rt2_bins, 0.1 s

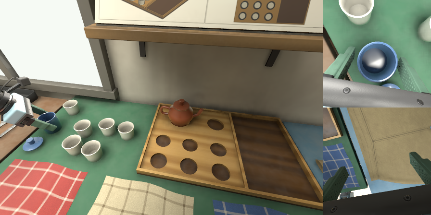R 383 -484 1026, 0 0 -100, 0 -100 0, 110. L 521 494 822, 40 -31 -86, -62 -78 -1, 76. Base. Head 12 40. Camera 231 17 1205, 75 15 -64, 20 -98 0

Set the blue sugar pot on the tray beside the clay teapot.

0 128 128 128 128 128 128 0 128 128 128 128 128 128 86 128 128 128 128 128
